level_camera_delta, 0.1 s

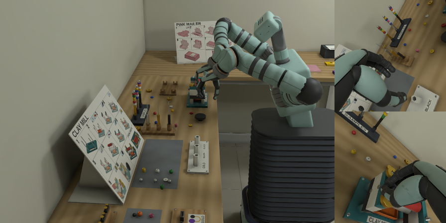R 162 659 1706, -1 100 0, -92 -1 40, 0, tips 21 42 99, 19 49 104, 5 53 106. L 152 556 1310, 0 100 0, 86 0 -52, 40, tips 12 -13 104, 20 -66 105, 5 -66 105. Base. Camera 783, -1 43 90, 100 2 0

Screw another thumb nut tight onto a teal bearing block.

R504501502500501499505t492489504i501501500m500496498 L501499501500500500499t500500500i500500500m500500500 B500500500
